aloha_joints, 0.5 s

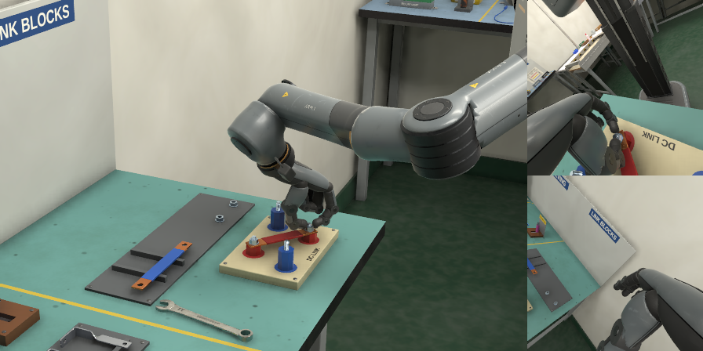R joints 74 71 -28 109 -102 102 -132, 493 -155 454, 0 0 -100, 100 0 0, 96, tips 17 -13 122, 29 106 124, 6 107 125, -18 107 121. L joints 52 47 -60 92 106 -86 -94, 478 116 39, 0 -1 -100, 78 62 -1, 1, tips 18 -34 108, 25 -58 109, 6 -44 64, -13 -42 57. Torso joints 723. Camera 445 1500 719, 8 -92 -39, -100 -9 2
[0.901, 0.819, -1.054, 1.600, 1.843, -1.494, -1.641, 0.01, 0.018, -0.034, 0.108, 0.025, -0.058, 0.109, 0.006, -0.044, 0.064, -0.013, -0.042, 0.057, 1.292, 1.248, -0.493, 1.904, -1.788, 1.786, -2.305, 1.00, 0.017, -0.013, 0.122, 0.029, 0.106, 0.124, 0.006, 0.107, 0.125, -0.018, 0.107, 0.121, 0.723]

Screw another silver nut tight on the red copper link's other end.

[0.947, 0.773, -1.105, 1.542, 1.845, -1.561, -1.762, 0.00, 0.021, -0.056, 0.095, 0.023, -0.037, 0.094, 0.006, -0.044, 0.064, -0.013, -0.042, 0.057, 1.292, 1.245, -0.495, 1.900, -1.790, 1.784, -2.308, 1.00, 0.017, -0.013, 0.122, 0.029, 0.106, 0.124, 0.006, 0.107, 0.125, -0.018, 0.107, 0.121, 0.723]
